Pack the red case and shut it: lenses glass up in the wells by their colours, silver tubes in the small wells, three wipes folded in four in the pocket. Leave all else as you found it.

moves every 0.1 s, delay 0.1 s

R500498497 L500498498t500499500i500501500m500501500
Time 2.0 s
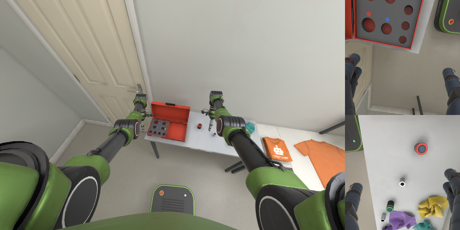C554 R575702379500600500508500600126t500425646i512574647m488574647e566616315 L441712382500600500492500400126t500575645i512426647m488426647e444626317

R503498497501499501500 L502498498501502500500t500491500i500509500m500509500
R509499498503497501500 L504498499502504499500t500488500i500512500m500512500
R518501497505495502500 L508498500503508498500t500489500i500511500m500511500
R527502497508492504500 L511497502504511497500t500489500i500511500m500511500
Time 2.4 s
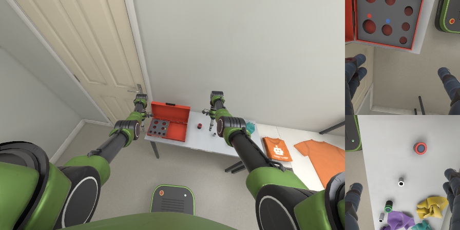C554 R577702380499600502506498600126t500425646i512574647m488574647e567617315 L441712382501600501489501401112t500565646i512436647m488436647e445627316

R535502495510490505500 L515495503505514497500t500489500i500511500m500511500
R540501492511488504500 L516495503506516497500t500489500i500511500m500511500
R543499489511487503500 L518493502506518497500t500489500i500511500m500511500
R544498485511486503500 L518493501505519497500t500497500i500502500m500502500
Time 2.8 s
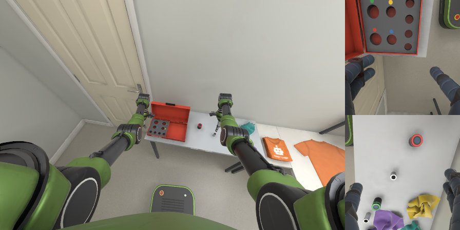C554 R589703379493599513494486599126t500425646i512574647m488574647e572626307 L447711384505600507472508404086t500552646i512449647m488449647e447631313

R544496481511485502500 L517493500505519497500t500486499i500511500m500511500
R543495477510485501500 L517493499505519497500t500498500i500501500m500501500
R541493473508485499500 L517492499505519497500t500486498i500512499m500512499
R539493470507485498500 L517492498504519498500t500503500i500499500m500499500
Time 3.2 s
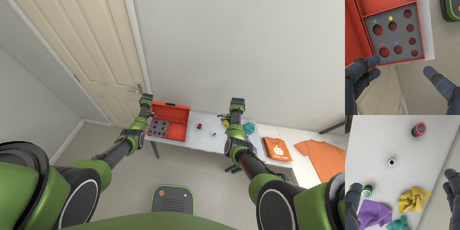C554 R607702371486596525474472593126t500425646i512574647m488574647e578637293 L454708385512599511448516416067t500542645i512457647m488457647e450636307

R536492467506485498500 L516491496504519499500
R533491465505486497500 L516491494503519499500i500496500m500496500
R531490463504487496500 L515490493503520499500
R528489461503487496500 L514490493503520499500
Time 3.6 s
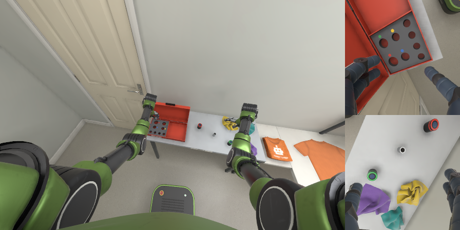C554 R618699361484595528459468585126t500425646i512574647m488574647e580643285 L459705384516598512432519430071t500545646i512456647m488456647e452639304

R526489459502488496500 L514489492503520500500
R524488458501488495500 L513489490503519500500
R521488457500489495500 L513488489503519500500
R519487456499489495500 L511488488502519501500
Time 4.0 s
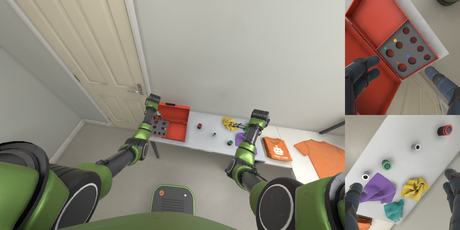C554 R628695347484595528445468577126t500425646i512574647m488574647e579648274 L464702381519598511417522449072t500545646i512456647m488456647e454642299

R517487455498489495500 L511487487502520502500
R515487455498490495500 L510488486501520502500
R514487454497490495500 L509487484501520502500
R512486454497491495500 L508486484501519503500
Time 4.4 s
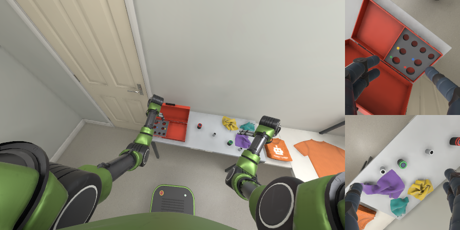C554 R635690329487596524432474568126t500425646i512574647m488574647e577653263 L469697376519598508405521475072t500545646i512456647m488456647e456647292

R510485453496491495500 L507485483501519503500
R507485453496492495500 L506485482501519504500
R506485453495492495500 L504485481501519504500
R504484454495492495500 L503484480501519505500
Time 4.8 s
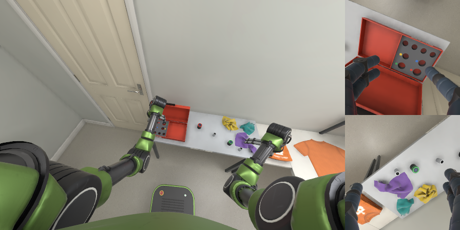C554 R638686315490598519424480562126t500425646i512574647m488574647e574655257 L471692371517598505402517495072t500545646i512456647m488456647e456649287

R503484454494493495500 L502484479500519505500
R501483453493493495500 L501483479500519506500
R499483453493494495500 L499482478500519506500
R498482454493494496500 L498481477500518507500
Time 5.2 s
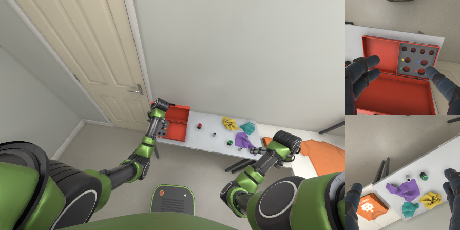C554 R640680296495599510417490555126t500425646i512574647m488574647e568657248 L472685363510599502403509522072t500545646i512456647m488456647e457652279

R497483457493495496500 L497482478499517507500
R497485461493495497500 L497484480499515507500
R497488469494496497500 L497487484499512505500
R498491478496497498500 L497491488500509504500
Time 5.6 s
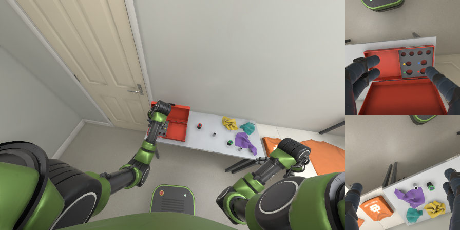C554 R639674282499600502414498551126t500425646i512574647m488574647e563658244 L471680356502600500409502540072t500545646i512456647m488456647e456654274

R498495487 L498494492500505502500
R499497493
hold
hold
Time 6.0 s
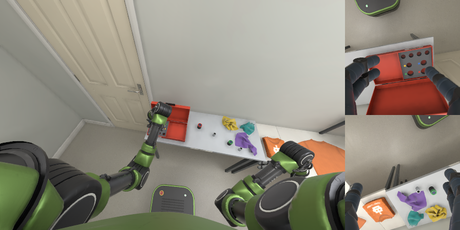C554 R639673279500600500413500549126t500425646i512574647m488574647e562659243 L471678354500600500410500545072t500545646i512456647m488456647e456655272

hold
hold
hold
R498499498 L498499498
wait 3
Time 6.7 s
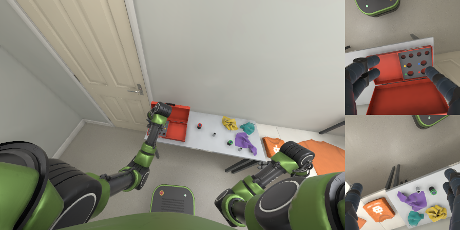C554 R639673278500600500413500549126t500425646i512574647m488574647e562659243 L471678354500600500410500544072t500545646i512456647m488456647e456655272

hold
B503495499
B508486497
B514476495
R505502501 B519468493
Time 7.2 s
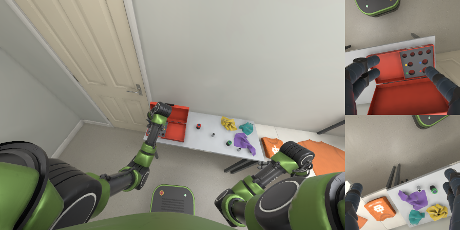C554 R641672279501600501413500550126t500425646i512574647m488574647e564659244 L473678355501600500411501545072t500545646i512456647m488456647e458655273

B524461491
B528454490
B530449489
B532446488
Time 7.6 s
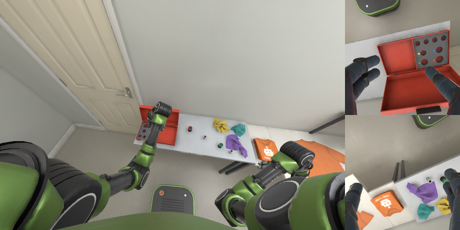C553 R641670282500600500413500550126t500425646i512574647m488574647e562656246 L474675359500600500411500545072t500545646i512456647m488456647e456652275

B533444487
B534442487
B533443487
B532446488
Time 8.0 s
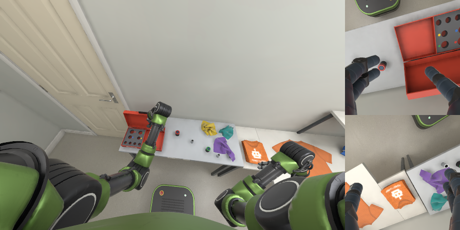C554 R647675283500600500414500551126t500425646i512574647m488574647e569660248 L480680361500600500411500546072t500545646i512456647m488456647e464657279

B530450489
B527455490
B522462491
B518470493
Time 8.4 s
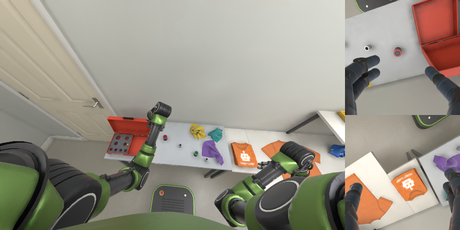C553 R648670283500600500413500550126t500425646i512574647m488574647e570655247 L481675360500600500411500545072t500545646i512456647m488456647e464652277

B513478495
B508487497
hold
hold
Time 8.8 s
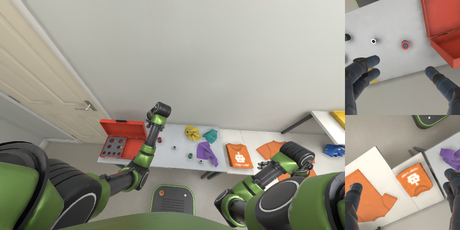C554 R638673275500600500413500550126t500425646i512574647m488574647e559658239 L470677351500600500411500545072t500545646i512456647m488456647e454654269

B500500500
R499501499 L499502499
R502508500e502507501 L502507500e501507502
R502515500e501515501 L502514500e501515501
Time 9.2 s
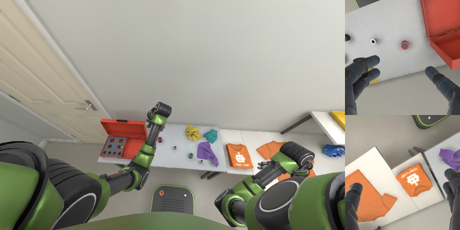C554 R637670274500600500414500551126t500425646i512574647m488574647e560655240 L470675352500600500411500546072t500545646i512456647m488456647e455652271

R501522500e501522500 L501521499e500522501
R499527499e499524499 L499527499e500525499
R498529498e498525499 L498530498e499525499
R497527498e499525499 L498528498e500525499
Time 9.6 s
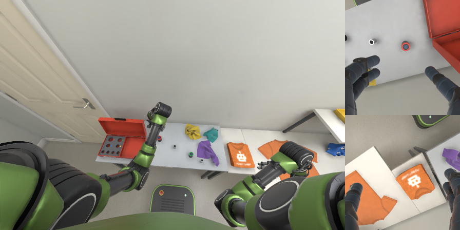C554 R635676279500600500413500549126t500425646i512574647m488574647e558660243 L467681355500600500410500544072t500545646i512456647m488456647e452657272

R498525499e500525500 L498525499e500525500
R499524499e501525501 L499524500e500525501
R500524499e501525501 L499524500e500525501
R500524499e501525501 L500524499e500525501
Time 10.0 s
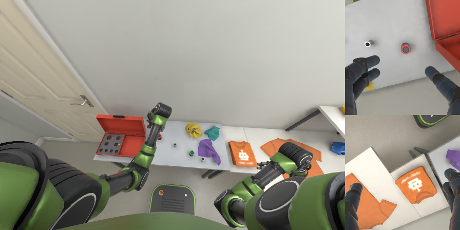C554 R643678279500600500413500550126t500425646i512574647m488574647e565662243 L475683355500600500411500545072t500545646i512456647m488456647e460658273

R499525499e500525500 L499525499e500525500
R499524499e500525500 L499525499e500525500
R499523499e500525500 L499524499e500525501
R499523499e501525501 L499524499e500525501
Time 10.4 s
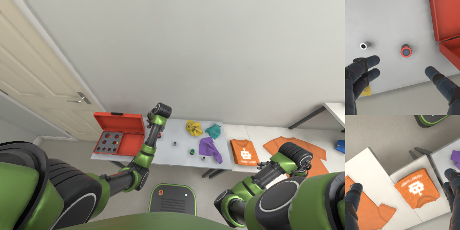C554 R640680279500600500413500550126t500425646i512574647m488574647e563664243 L472686355500600500410500545072t500545646i512456647m488456647e457661273

R499524499e501525500 L499524499e500525501
R499522499e501525501 L499522499e501525501
R499516499e503523502 L499516499e501523503
R499508499e503515502 L499508499
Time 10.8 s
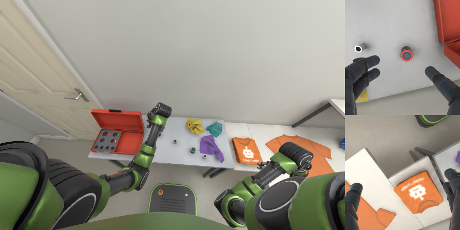C554 R637676278500600500413500550126t500425646i512574647m488574647e560661243 L470681355500600500411500545072t500545646i512456647m488456647e454657273

hold
hold
hold
hold
L499506500500499500500
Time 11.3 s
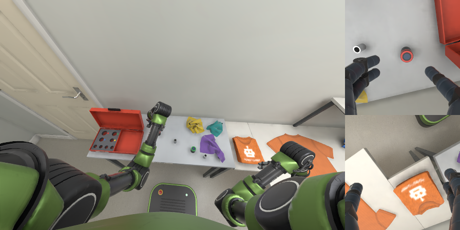C553 R639670281500600500413500549126t500425646i512574647m488574647e562656245 L470675355500600500410500544072t500545646i512456647m488456647e456652274

L499511502t500492500i500506500m500506500
L498519505500497500500t500497500i500503500m500503500
L498524507500496500500t500492499i500507499m500507499
L497529508500496500500t500481496i500516498m500516498
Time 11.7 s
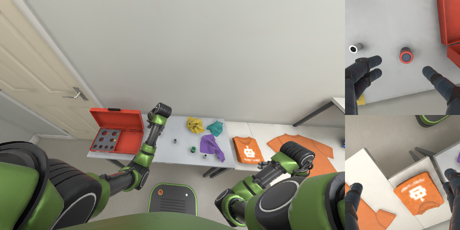C554 R642671278500600500413500549126t500425646i512574647m488574647e565657242 L473682355500600500409500542063t500540645i512460646m488460646e459654272

L497532509500495500500t500501500i500501500m500501500
L497534509500495500500t500506501i500496501m500496501
L498535509501495500500i500492501m500492501
L498535507501496500500
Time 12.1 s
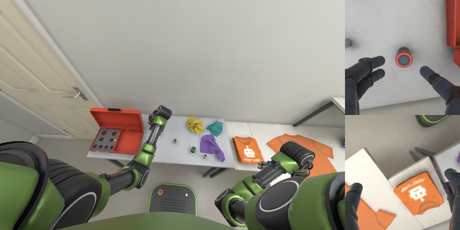C553 R639670281500600500413500549126t500425646i512574647m488574647e562656245 L469693361500600499407500536060t500539645i512462647m488462647e456652275

L498535505
L498532503
L499528501
L499521499
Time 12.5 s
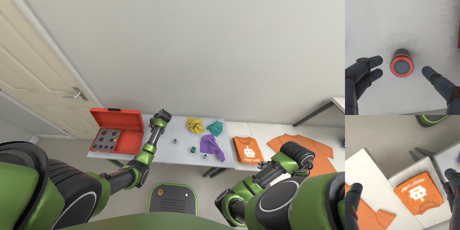C553 R639670281500600500413500549126t500425646i512574647m488574647e562656245 L469704362500600500406500534062t500540646i512461647m488461647e455651275

L500514499
L500507499
hold
L499500499
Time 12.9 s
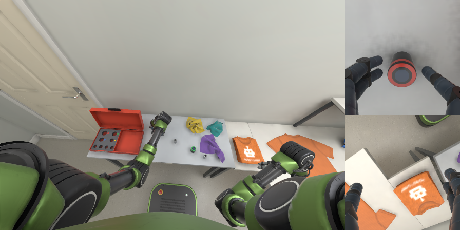C554 R640673278500600500413500549126t500425646i512574647m488574647e563659242 L470712359500600500406500534062t500540646i512461647m488461647e457655272

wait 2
Lt500495500i500505500m500505500
hold
Lt500495500i500505500m500505500
Lt500495500i500505500m500505500
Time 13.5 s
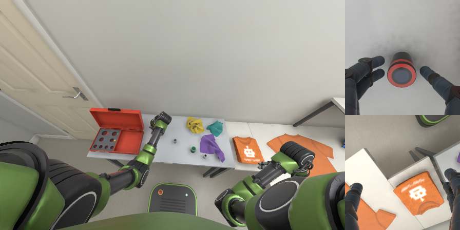C553 R639670281500600500413500549126t500425646i512574647m488574647e562656245 L469709362500600500406500534054t500536646i512465647m488465647e455652275

Lt500495500i500505500m500505500
Lt500495500i500505500m500505500
Lt500495500i500505500m500505500
Lt500495500i500505500m500505500
